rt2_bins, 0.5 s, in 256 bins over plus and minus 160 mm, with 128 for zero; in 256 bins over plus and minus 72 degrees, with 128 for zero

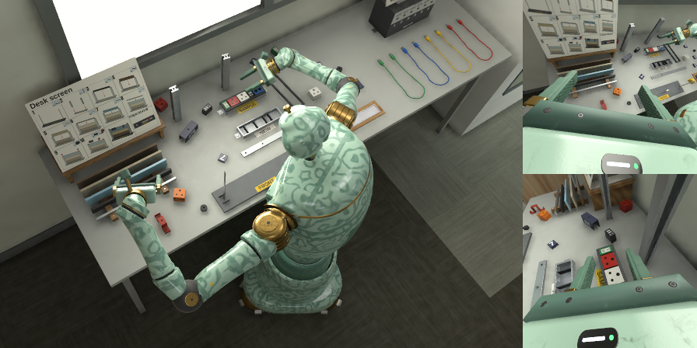R 525 -397 872, 56 70 -45, 80 -60 6, 56. L 518 309 1172, 45 -65 -61, -82 -57 0, 110. Base. Camera -72 816 2642, 17 -44 -88, -87 -48 8

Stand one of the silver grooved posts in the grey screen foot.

0 128 128 128 128 128 128 126 128 128 128 128 128 128 0 132 126 129
